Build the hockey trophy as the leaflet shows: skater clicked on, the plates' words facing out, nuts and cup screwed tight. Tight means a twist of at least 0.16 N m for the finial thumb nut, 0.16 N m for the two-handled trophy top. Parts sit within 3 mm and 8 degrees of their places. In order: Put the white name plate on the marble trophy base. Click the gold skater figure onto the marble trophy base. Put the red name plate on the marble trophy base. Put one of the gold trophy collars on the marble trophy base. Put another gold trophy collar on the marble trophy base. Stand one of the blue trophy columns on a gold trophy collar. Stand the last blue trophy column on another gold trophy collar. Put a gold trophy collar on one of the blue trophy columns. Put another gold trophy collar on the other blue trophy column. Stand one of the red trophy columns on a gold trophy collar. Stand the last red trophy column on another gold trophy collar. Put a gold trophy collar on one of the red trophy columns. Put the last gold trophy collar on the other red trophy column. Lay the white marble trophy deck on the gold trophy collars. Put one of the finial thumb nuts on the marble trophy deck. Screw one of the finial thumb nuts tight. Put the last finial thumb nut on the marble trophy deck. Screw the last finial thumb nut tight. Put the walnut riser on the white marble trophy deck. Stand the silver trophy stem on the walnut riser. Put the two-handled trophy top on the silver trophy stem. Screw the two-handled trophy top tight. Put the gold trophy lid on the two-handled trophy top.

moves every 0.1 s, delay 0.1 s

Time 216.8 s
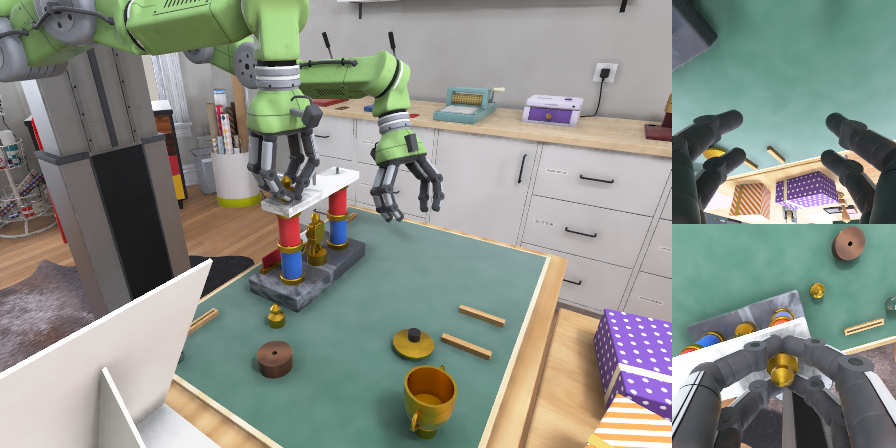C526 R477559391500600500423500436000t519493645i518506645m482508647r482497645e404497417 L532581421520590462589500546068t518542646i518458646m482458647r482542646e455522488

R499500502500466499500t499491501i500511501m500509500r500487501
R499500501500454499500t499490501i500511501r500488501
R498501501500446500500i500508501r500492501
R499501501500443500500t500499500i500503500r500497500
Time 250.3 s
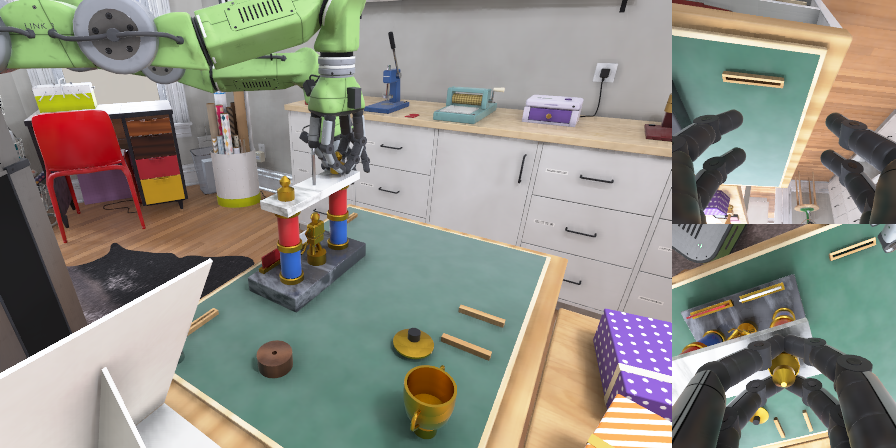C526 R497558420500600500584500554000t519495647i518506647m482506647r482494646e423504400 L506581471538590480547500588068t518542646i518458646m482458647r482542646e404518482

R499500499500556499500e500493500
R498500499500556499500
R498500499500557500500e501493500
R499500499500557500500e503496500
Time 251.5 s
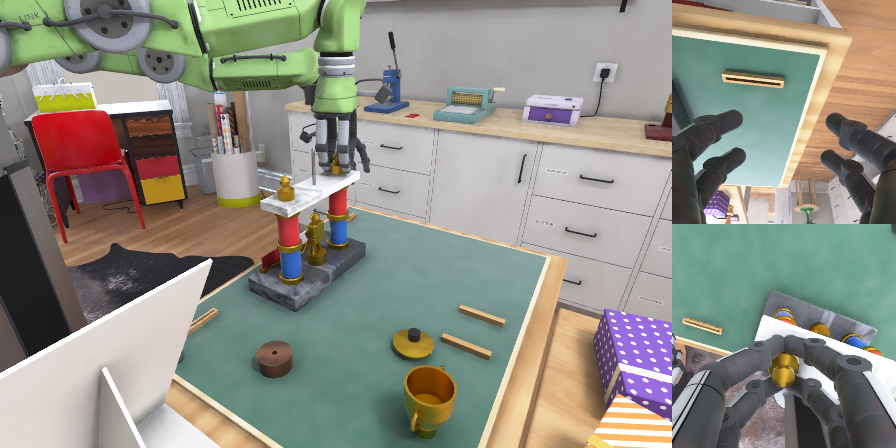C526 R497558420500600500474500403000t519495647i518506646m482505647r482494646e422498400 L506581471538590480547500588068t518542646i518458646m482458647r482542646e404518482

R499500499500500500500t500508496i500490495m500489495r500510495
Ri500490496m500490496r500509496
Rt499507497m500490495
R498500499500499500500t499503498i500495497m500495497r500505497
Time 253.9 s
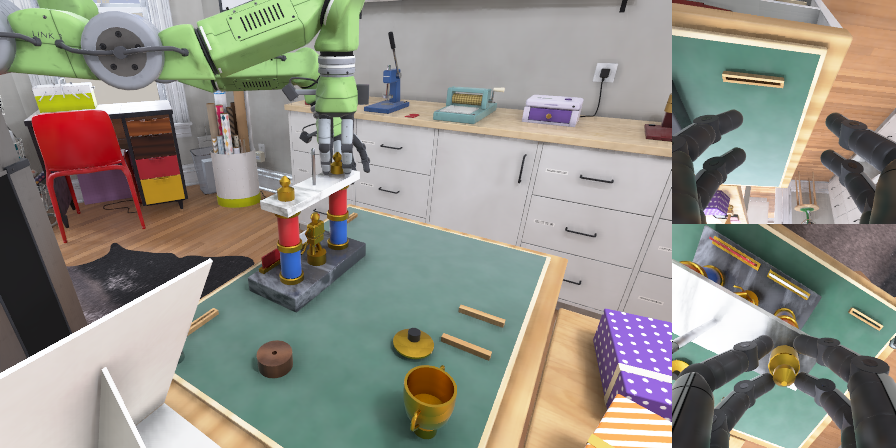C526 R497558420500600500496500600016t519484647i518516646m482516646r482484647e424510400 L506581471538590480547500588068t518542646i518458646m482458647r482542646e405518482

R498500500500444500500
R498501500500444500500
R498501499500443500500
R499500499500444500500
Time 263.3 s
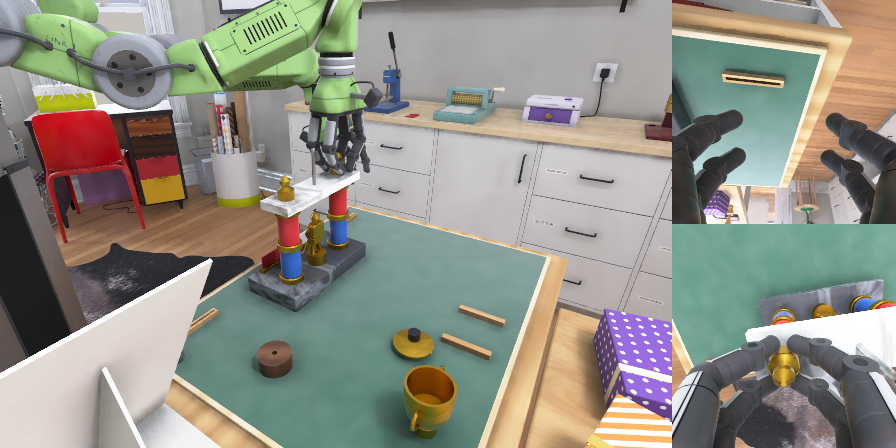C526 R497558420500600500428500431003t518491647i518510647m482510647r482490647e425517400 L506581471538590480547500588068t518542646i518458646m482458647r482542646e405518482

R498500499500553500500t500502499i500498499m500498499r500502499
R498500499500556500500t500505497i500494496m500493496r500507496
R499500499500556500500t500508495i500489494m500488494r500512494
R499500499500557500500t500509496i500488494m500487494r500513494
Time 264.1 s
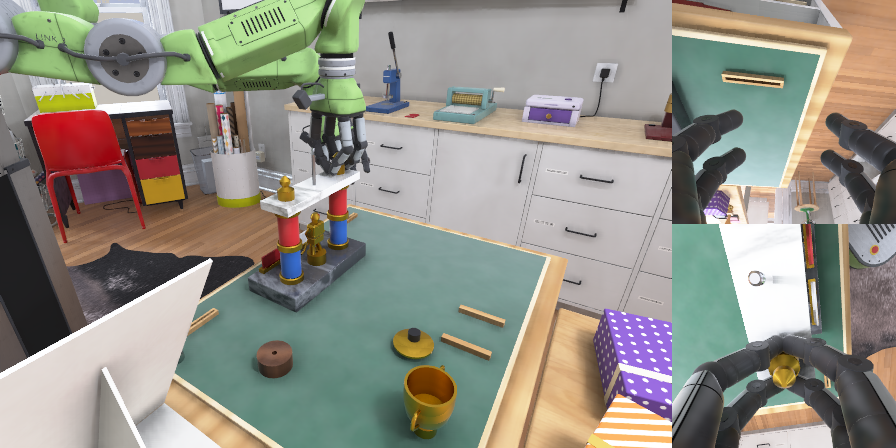C526 R497558420500600500434500575000t519494646i518505646m482507646r482495645e424512400 L506581471538590480547500588068t518542646i518458646m482458647r482542646e404518482

R498499499500556500500
R499499499500556500500i500488495
R498499499500556500500e501492500
R498499500500557500500
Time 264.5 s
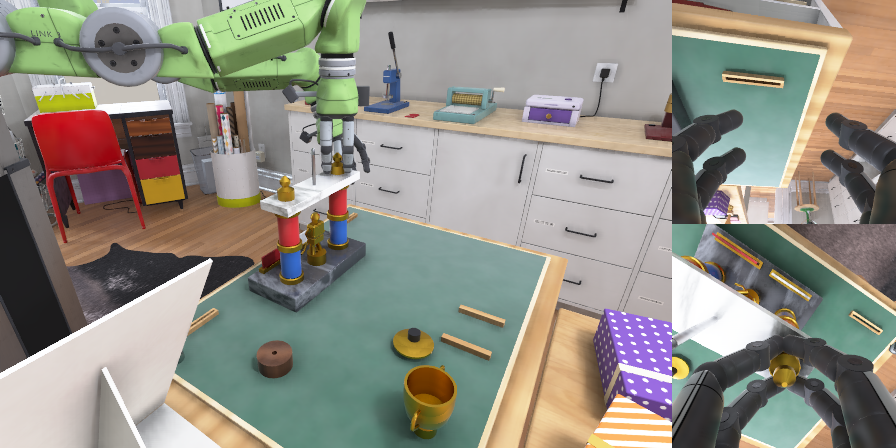C526 R497558420499600500513500599000t519494646i518506646m482507646r482495645e423508400 L506581471538590480547500588068t518542646i518458646m482458647r482542646e404518482

R499500500500557500500i500488494
R499499499500556499500r500511495
R498499499500556499500m500488494
R498500499500556500500e501493500
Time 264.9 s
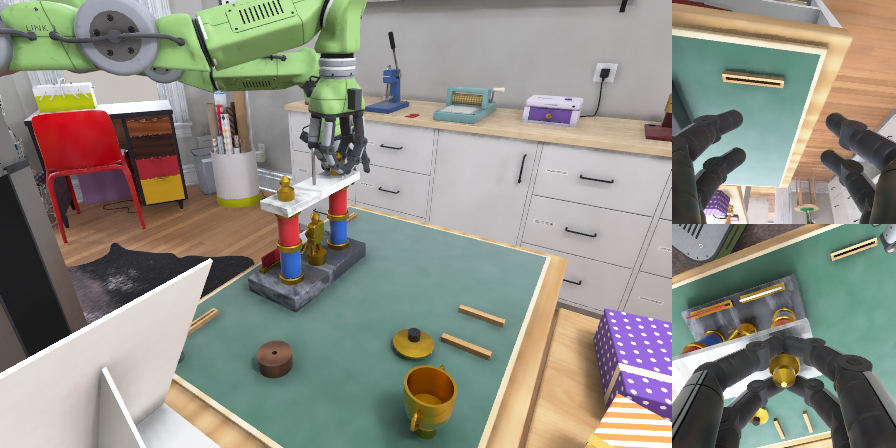C526 R497558420500600500584500555000t519494646i518505646m482507646r482495646e423505400 L506581471538590480547500588068t518542646i518458646m482458647r482542646e404518482

R499499499500557500500
R499499499500557500500
R498499499500556499500
R498499499500556499500e500495500
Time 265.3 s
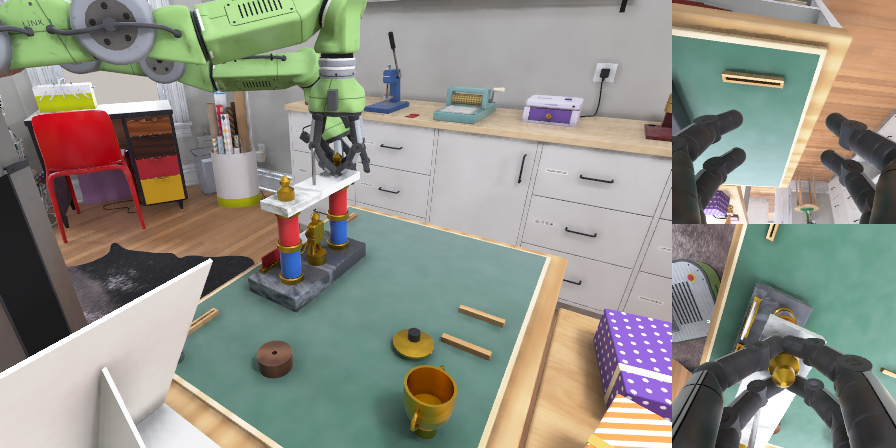C526 R497558420500600500596500473000t519494646i518505646m482507646r482495646e423501400 L506581471538590480547500588068t518542646i518458646m482458647r482542646e405518482

R499499499500556500500
R499499499500557500500
R498499499500557499500
R498499499500556499500
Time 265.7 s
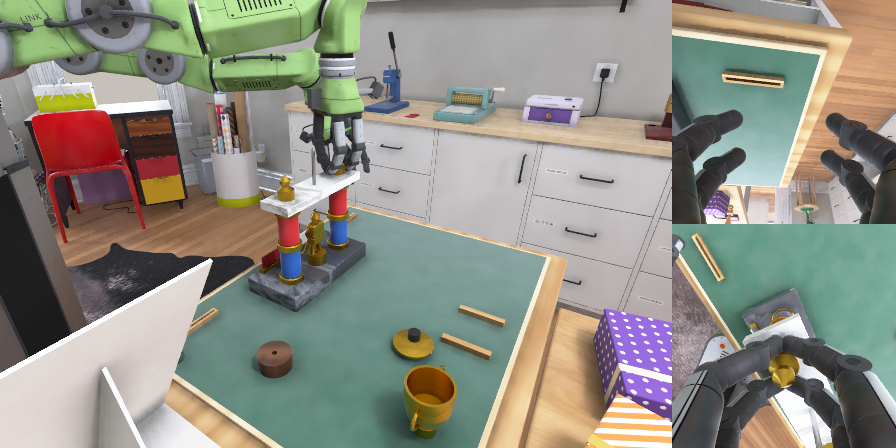C526 R497558420500600500543500410000t519494646i518505646m482507646r482495646e422498400 L506581471538590480547500588068t518542646i518458646m482458647r482542646e404518482

R498499500500552500500
R498499500500532500500
R499499500500511500500
Rt499505498i500493497m500489496r500510496e502522500
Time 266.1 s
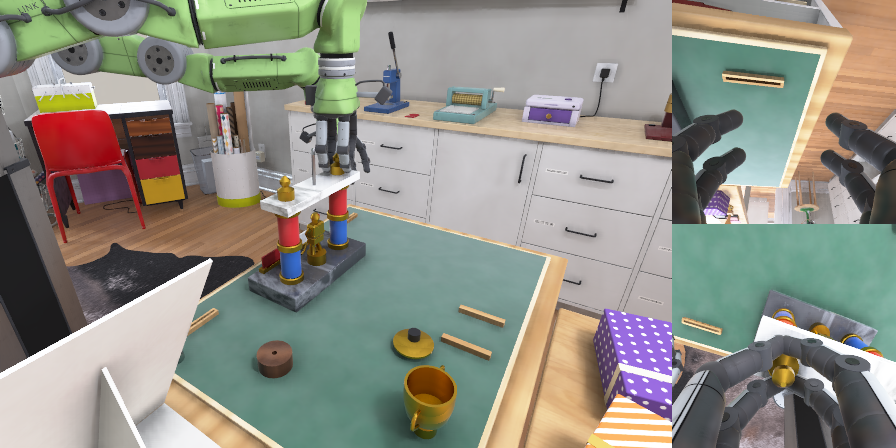C526 R497558420500600500474500403000t519496645i518503645m482507646r482495646e422493400 L506581471538590480547500588068t518542646i518458646m482458647r482542646e404518482

Rt499503499i500495498m500491497r500508497e501521499
R498499499500500499500i500494497
R498500499t500504498i500493497m500490496
hold
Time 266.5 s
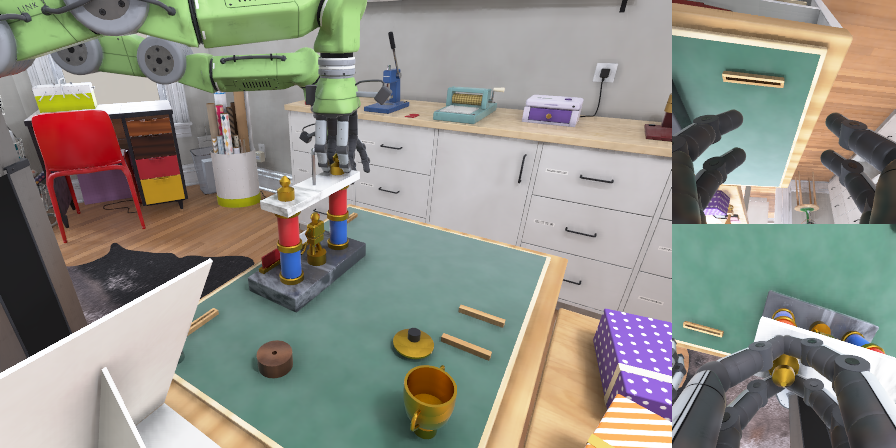C526 R497558420500600500473500404000t519496646i518503645m482507647r482495646e422493400 L506581471538590480547500588068t518542646i518458646m482458647r482542646e404518482

R498500500500499500500t500500499i500498498m500495497r500504497
R499500500500495500500t499493500i500507500m500503499r500496499
R499500500500482500500t499488501i500512501m500509500r500490500
R498499500500467500500t499487502i500514502m500509501r500489501
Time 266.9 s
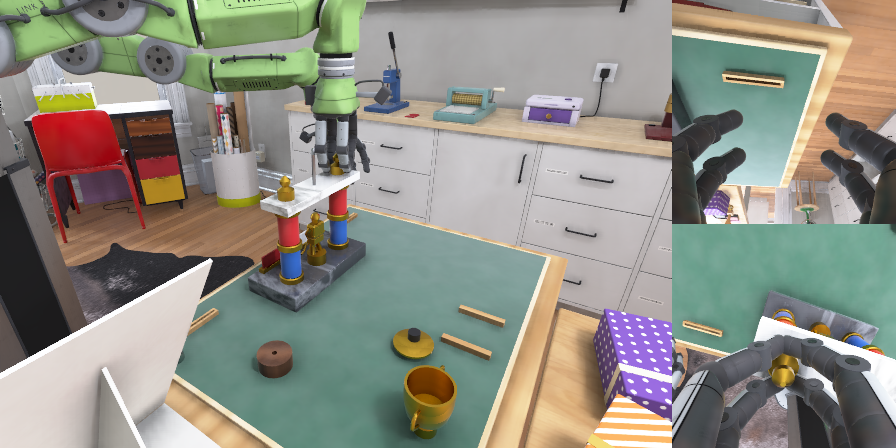C526 R497558420500600500476500403000t519495645i518504645m482507646r482494646e422494400 L506581471538590480547500588068t518542646i518458646m482458647r482542646e404518482

R498500499500455500500t500491501i500512502m500509501r500490501
R498501499500447500500t500498501i500504501m500504501r500495501
R499501499500444500500t500501500m500501500r500499500
R499501499500444500500i500498500r500501500
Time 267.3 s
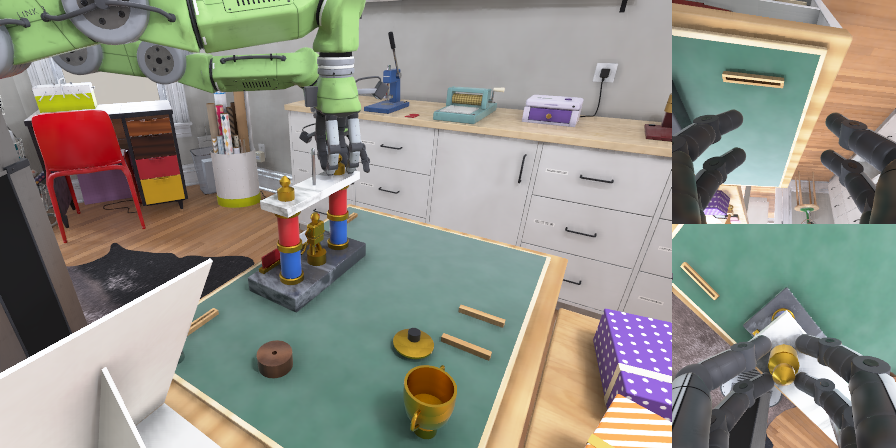C526 R497558420501600500538500408019t518482647i518518647m482517647r482483647e422496399 L506581471538590480547500588068t518542646i518458646m482458647r482542646e404518482

R498501499500443500500
R498501499500443500500
R498501500500444500500
R499500500500444500500
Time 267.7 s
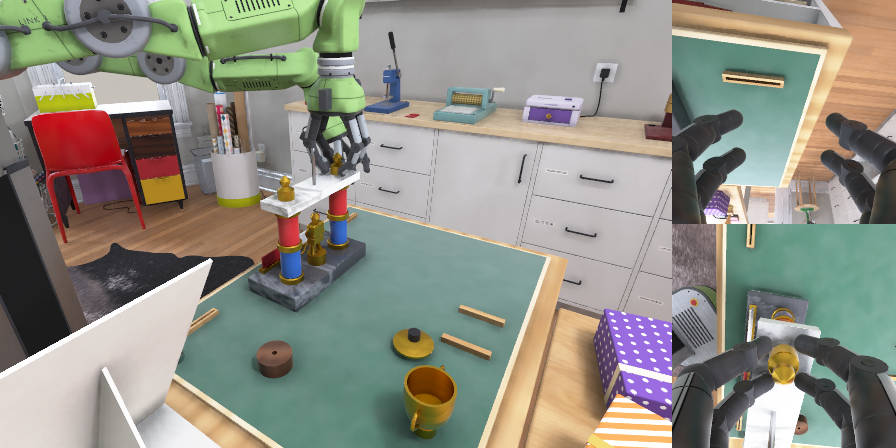C526 R497558420501600500595500469016t518484647i518516647m482516647r482484647e422500399 L506581471538590480547500588068t518542646i518458646m482458647r482542646e405518482

R499500500500443500500
R499500499500444500500
R498501499500444500500
R498501500500444500500
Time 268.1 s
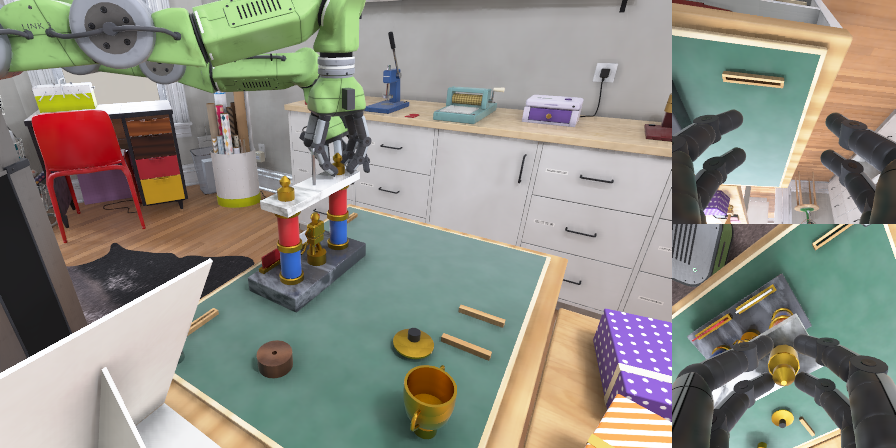C526 R497558420500600500586500551016t518484647i518516647m482516647r482484647e422504399 L506581471538590480547500588068t518542646i518458646m482458647r482542646e405518482

R499500500500444500500
R499500499500443500500
R498501499500444500500
R498501500499444500500
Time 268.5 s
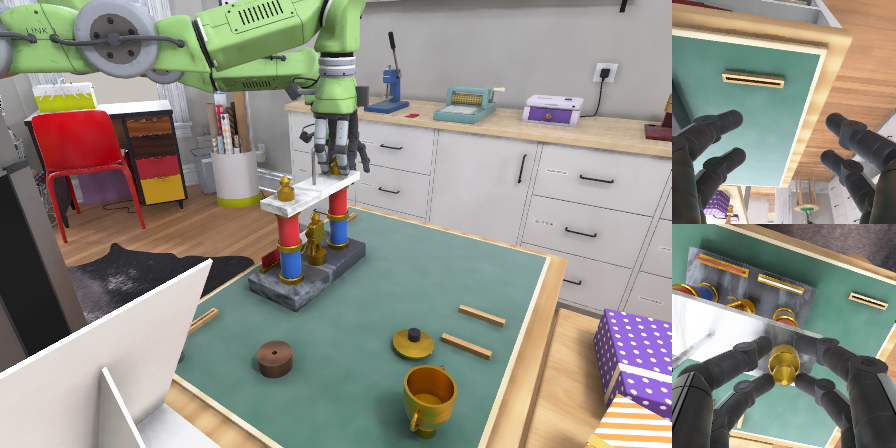C526 R497558420500600501517499599016t518484647i518516647m482516647r482484647e423507399 L506581471538590480547500588068t518542646i518458646m482458647r482542646e404518482

R499500500500444500500
R499500500500443500500
R498500499500444500500
R498500500500443500500
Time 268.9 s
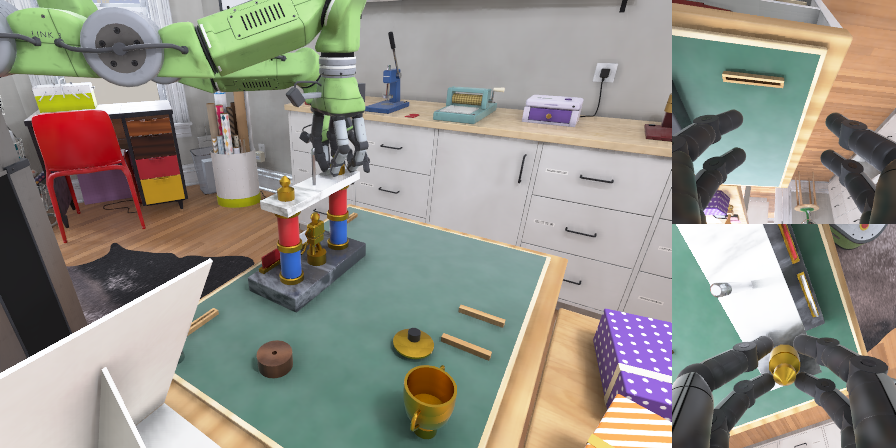C526 R497558420499600500437500577016t518484647i518516647m482516647r482484647e424509400 L506581471538590480547500588068t518542646i518458646m482458647r482542646e404518482

R499500499500444499500
R499501499500444499500
R498501499500443500500
R498500500500443500500
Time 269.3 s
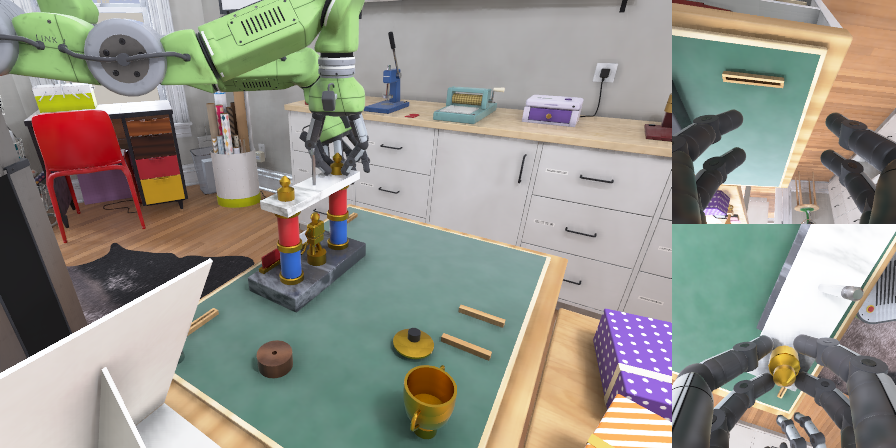C526 R497558420500600500400500503016t518484647i518516647m482516647r482484647e424512400 L506581471538590480547500588068t518542646i518458646m482458647r482542646e404518482

R499500500500444500500
R499500500500448500500
R498500499500467500500
hold
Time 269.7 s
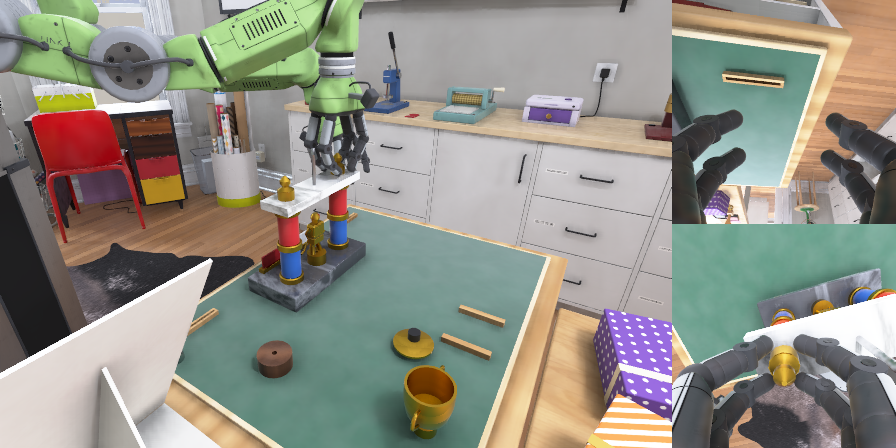C526 R497558420500600499431500428016t518484647i518516647m482516647r482484647e425515400 L506581471538590480547500588068t518542646i518458646m482458647r482542646e404518482

hold
hold
hold
Rt500503500i500497500m500497500r500503500
R499501499500502500500t500505500i500494500m500495500r500505500
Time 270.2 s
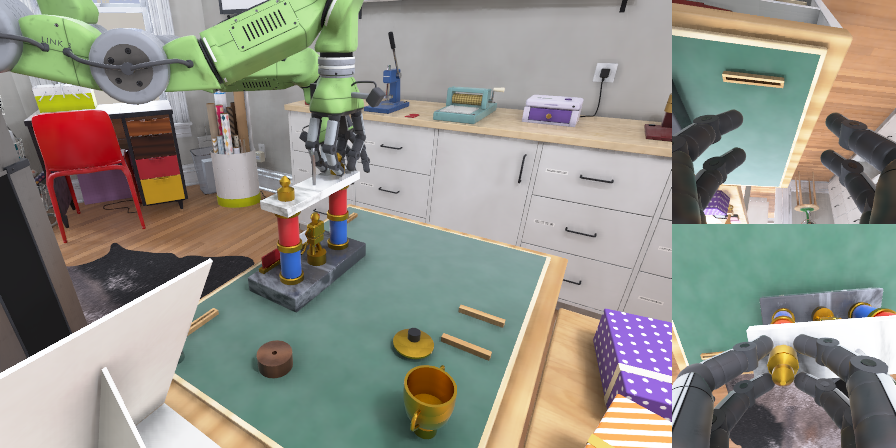C526 R497558420500600500438500421016t518484647i518516647m482516647r482484647e425515400 L506581471538590480547500588068t518542646i518458646m482458647r482542646e404518482

R499501499500503500500t500505500m500495500
R499500500500505499500t500505500i500494500m500495500r500505500
R499500500500518499500t500505500i500494500m500495500r500505500
R498500500500533500500t500505500i500494500m500495500r500505500
